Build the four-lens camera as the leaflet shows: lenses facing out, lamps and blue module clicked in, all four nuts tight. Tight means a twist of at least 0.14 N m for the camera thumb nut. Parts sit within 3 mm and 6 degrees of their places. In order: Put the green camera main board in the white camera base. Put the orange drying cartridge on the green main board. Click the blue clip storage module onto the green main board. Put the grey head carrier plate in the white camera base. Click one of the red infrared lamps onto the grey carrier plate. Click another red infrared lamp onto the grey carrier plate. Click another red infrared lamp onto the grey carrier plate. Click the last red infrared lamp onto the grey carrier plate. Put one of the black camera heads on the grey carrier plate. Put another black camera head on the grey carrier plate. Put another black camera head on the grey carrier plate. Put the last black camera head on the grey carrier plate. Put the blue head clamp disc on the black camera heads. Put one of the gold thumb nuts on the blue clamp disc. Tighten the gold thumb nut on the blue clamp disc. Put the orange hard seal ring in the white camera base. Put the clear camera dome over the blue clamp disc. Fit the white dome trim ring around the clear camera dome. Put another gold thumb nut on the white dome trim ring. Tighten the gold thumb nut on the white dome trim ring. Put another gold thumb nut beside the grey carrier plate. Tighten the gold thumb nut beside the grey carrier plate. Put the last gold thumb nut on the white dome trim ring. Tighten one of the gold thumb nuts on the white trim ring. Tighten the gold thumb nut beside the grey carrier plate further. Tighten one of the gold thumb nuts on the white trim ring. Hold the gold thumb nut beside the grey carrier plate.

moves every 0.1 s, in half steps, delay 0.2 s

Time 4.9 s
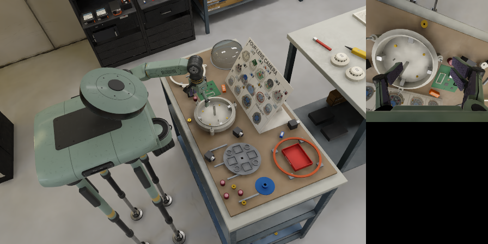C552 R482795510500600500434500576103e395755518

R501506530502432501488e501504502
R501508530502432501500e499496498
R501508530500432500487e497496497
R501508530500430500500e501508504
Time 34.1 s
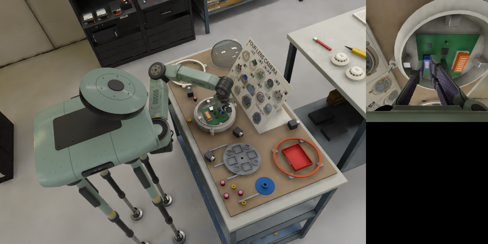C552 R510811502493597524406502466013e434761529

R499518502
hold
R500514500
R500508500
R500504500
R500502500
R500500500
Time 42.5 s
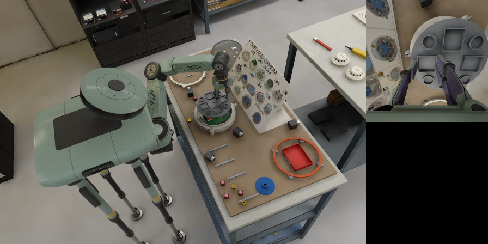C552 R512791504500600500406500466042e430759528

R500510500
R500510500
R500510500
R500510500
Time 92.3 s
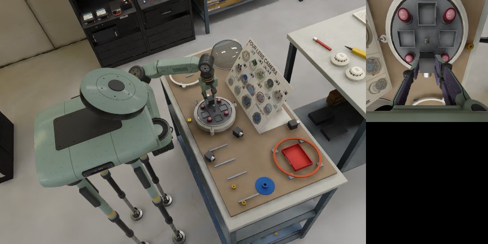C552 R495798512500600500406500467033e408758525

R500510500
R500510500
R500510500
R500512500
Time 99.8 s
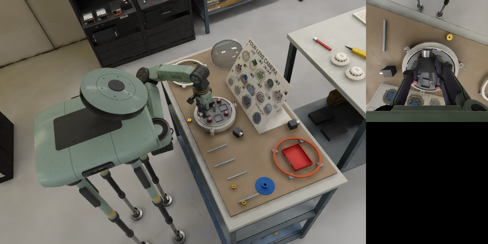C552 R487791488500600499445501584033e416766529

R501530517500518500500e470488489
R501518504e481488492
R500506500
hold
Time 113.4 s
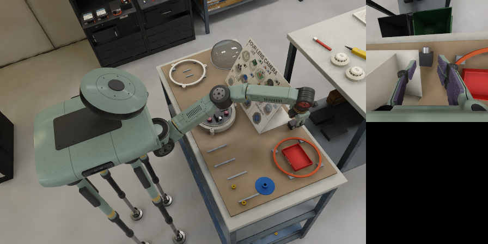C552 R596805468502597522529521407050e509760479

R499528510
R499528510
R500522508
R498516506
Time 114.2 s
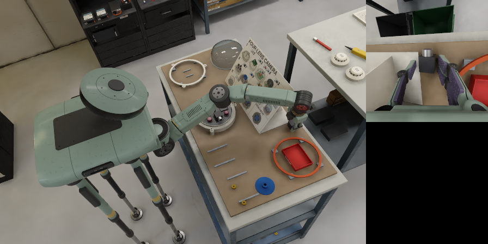C552 R596812471502597522529521407050e509763483

hold
R500500500500500500500
hold
hold
hold
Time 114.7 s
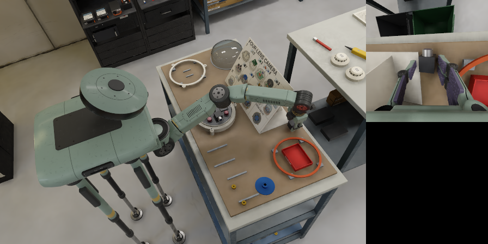C552 R596812471502597522529521407048e509763483

hold
hold
hold
hold
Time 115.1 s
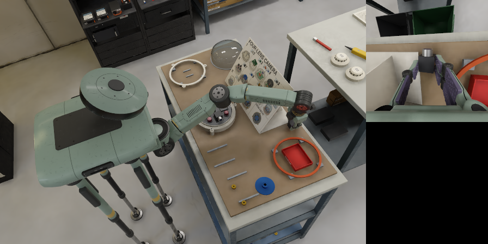C552 R596812471502597522529521407036e509763483

hold
hold
R500482494
R495464482
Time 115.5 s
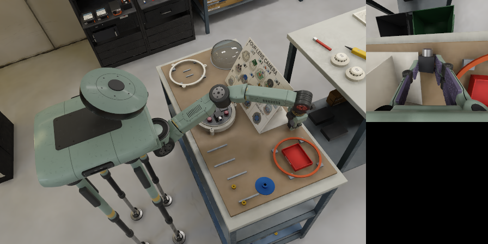C552 R596812471502597522529521407036e509763483

R471456458
R443458439
R421460436
R409464443
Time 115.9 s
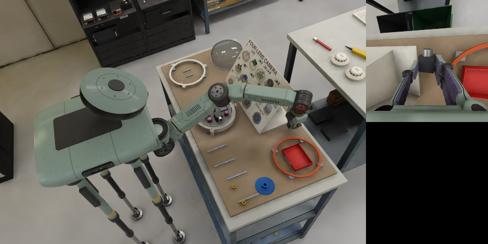C552 R592806465502597523529521407036e508760482

R401468455
R395468466
R390468475e445472544
R389472485e453496551
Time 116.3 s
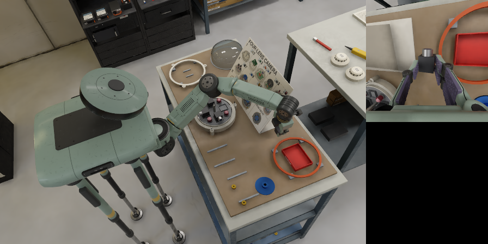C552 R570797453503597523529521407036e496749492

R389474506e447502559
R395478531499496504500e434496559
R402484556
R412490576499496502500
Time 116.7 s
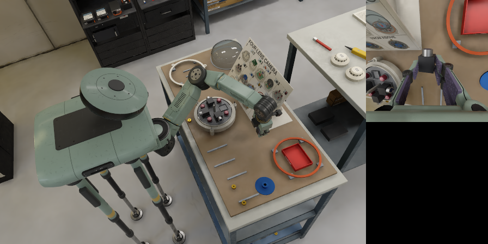C552 R550792453503597523529521407036e487748501

R425494588499496502500
R429496596499494502500
R432496594
R433496597501496502500e398510540
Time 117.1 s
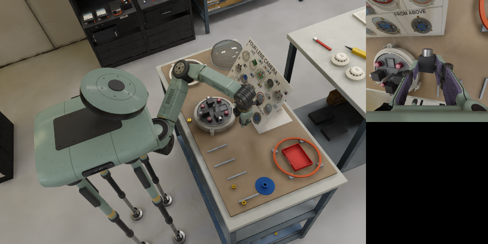C552 R530790471502597522533520408036e463749517

R436500600501496502500
R440506601
R451516594499498502500
R463522583e428524516
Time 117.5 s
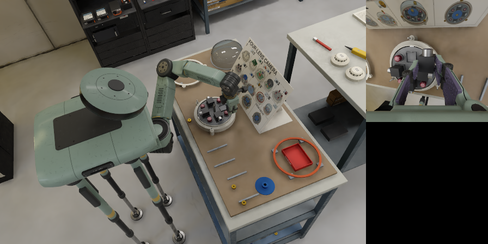C552 R517790492501597522534521408036e443753525

R478530552e452514506
R492532520
R499522504
hold
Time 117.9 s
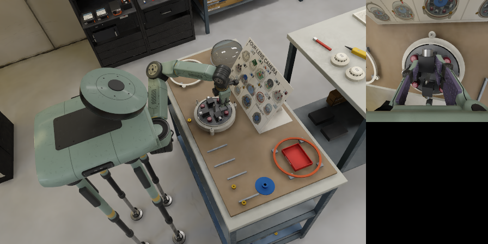C552 R511796503500598522535521409036e432757528

hold
hold
R500502500
R498506499
R499510498
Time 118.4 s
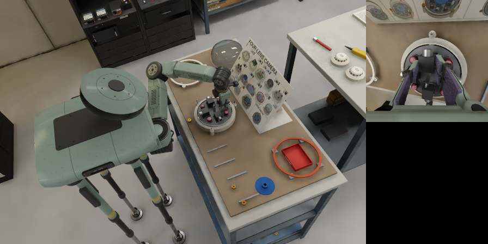C552 R512797503500597522535521409036e432758528

R499510498
R498510499
R500510500
R500510500
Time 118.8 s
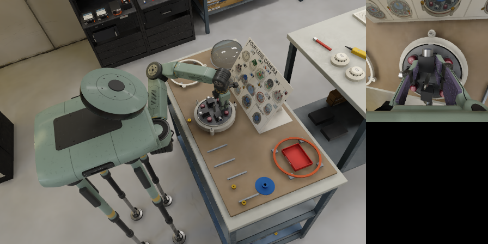C552 R511800503500597522535521409036e432759528

R500510500
R500510500
R500510500
R500508500
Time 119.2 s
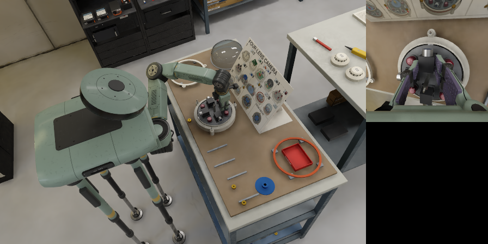C552 R511802503500597522535521409036e432759528

hold
R500500500
hold
hold
hold
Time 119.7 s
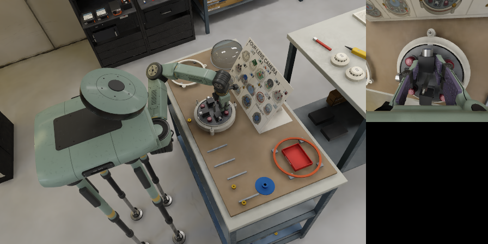C552 R511802503500597522535521409036e431760529

hold
hold
R500500500500500500510
R500500500500500500506
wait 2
R501490498
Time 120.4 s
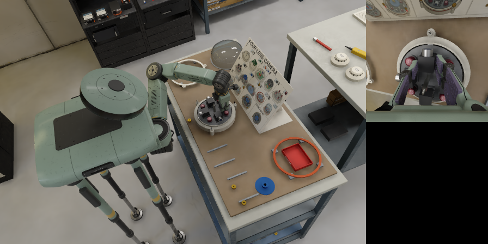C552 R511802503500597522535521409042e431760529

R502472494
R509458476498500499500
R519456443496500501500
R530472415496500501500
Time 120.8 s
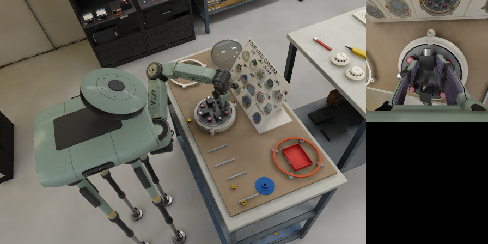C552 R512799502500597522535521409042e432759528

R535492398496500501500
R536508396494500500500
R536514396492500500500
R538514395492500500500
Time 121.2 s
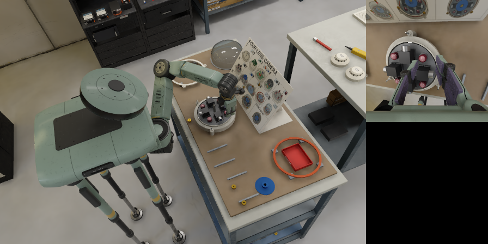C552 R519794481500598519535517408042e447750523

R538514396492498500500e590504473
R538516395e600522474
R536518394492500500500e596518464
R536516396492500500500e583502454
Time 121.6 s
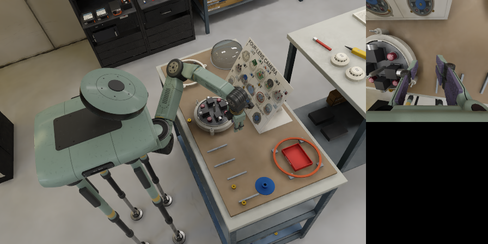C552 R526797462500599514536514408042e461748518

R536514394492500498500e579500446
R538514396494500498500e587524447
R537514398492500500500e586530444
R536516396492500500500e577520438
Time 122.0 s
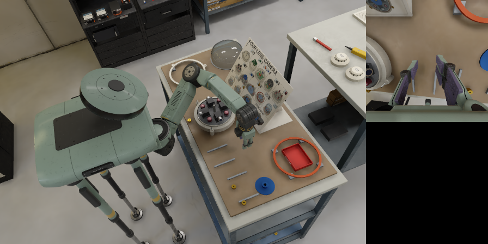C552 R533800439500599510536510407042e480750508

R536516396494500498500
R536516394494500498500
R538514396492500498500
R536514402492500498500
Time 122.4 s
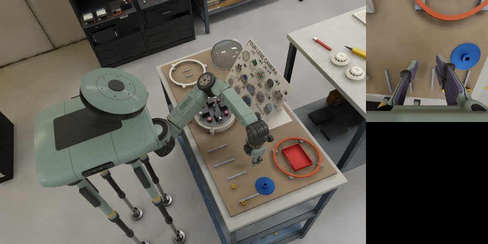C552 R541803417499600506536506407042e497754495

R533514410492500500500
R526518428
R517522459
R509520484
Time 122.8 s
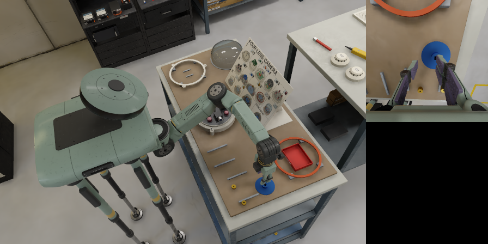C552 R548807397499600501536502407042e508756478

R503512497
hold
hold
R500498500498500499500
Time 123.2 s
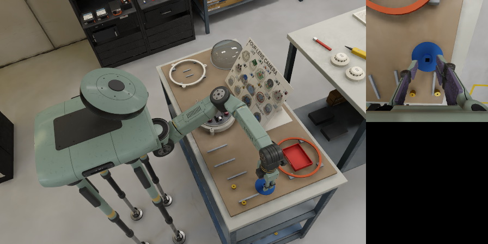C552 R549810393499600501536501407042e510758473

R500506500
R500520500
R502528501
R502528501
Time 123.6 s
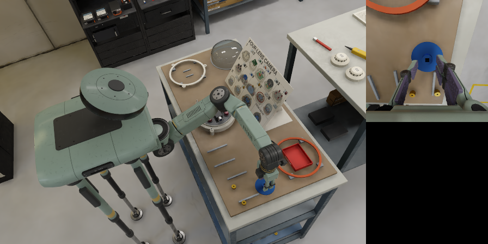C552 R549812393500600500536500407042e511758474

R500522500
hold
R500502500
R500500500500500500476
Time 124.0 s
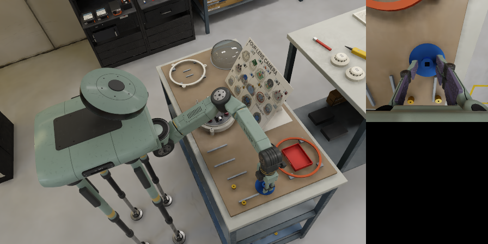C552 R549816393500600500536500407042e511760475

hold
hold
hold
hold
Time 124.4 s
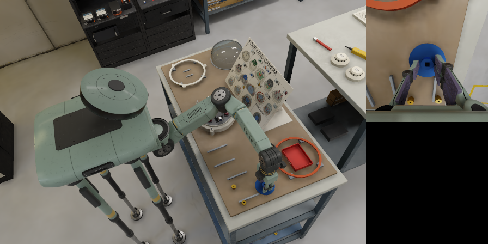C552 R549816393500600500536500407032e511760475

hold
hold
hold
hold
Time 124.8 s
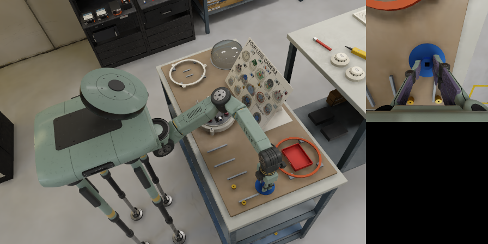C552 R549816393500600500536500407027e511760475

hold
R498480506
R493460515
R478456546e475486542
R464466579
